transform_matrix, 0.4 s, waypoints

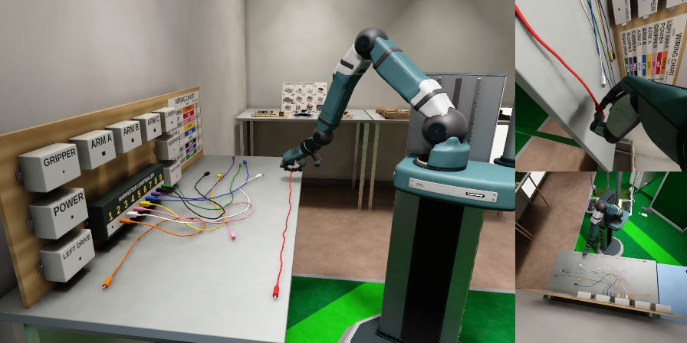R -68 -557 40, -49 -26 -83, 40 -92 5, 2, tips 18 34 106, 18 57 108, 7 44 64. Base. Camera 1157 133 491, -78 -55 -31, -58 82 -1
matrix: 0.774 0.398 -0.493 -0.068 0.308 -0.916 -0.257 -0.557 -0.554 0.047 -0.831 0.040; gripper: 0.002; thumb: 0.018 0.034 0.106; index: 0.018 0.057 0.108; middle: 0.007 0.044 0.064
base: 0.000 0.000 0.000

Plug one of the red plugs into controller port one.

matrix: 0.605 0.607 -0.514 0.001 0.523 -0.791 -0.318 -0.593 -0.600 -0.076 -0.796 0.064; gripper: 0.000; thumb: 0.018 0.035 0.105; index: 0.019 0.054 0.106; middle: 0.007 0.045 0.066
base: 0.000 0.000 -0.001
